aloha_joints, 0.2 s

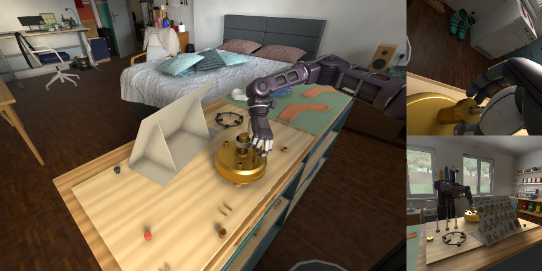R joints 100 55 -107 93 134 -69 -98, 466 -175 144, 18 11 -98, -50 87 0, 33, tips 13 17 104, 20 62 105, 5 62 105, -8 34 55, -18 33 50. Torso joints 682. Base. Camera 518 374 573, 20 -79 -58, -97 -24 -1
[1.744, 0.960, -1.866, 1.615, 2.334, -1.212, -1.706, 0.40, 0.013, 0.017, 0.104, 0.020, 0.062, 0.105, 0.005, 0.062, 0.105, -0.008, 0.034, 0.055, -0.018, 0.033, 0.050, 0.682, 0.000, 0.000, 0.000]

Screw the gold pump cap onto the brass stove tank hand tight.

[1.744, 0.959, -1.867, 1.616, 2.333, -1.212, -1.704, 0.29, 0.013, 0.022, 0.104, 0.020, 0.058, 0.105, 0.005, 0.057, 0.105, -0.008, 0.034, 0.055, -0.017, 0.033, 0.049, 0.682, 0.000, 0.000, 0.000]
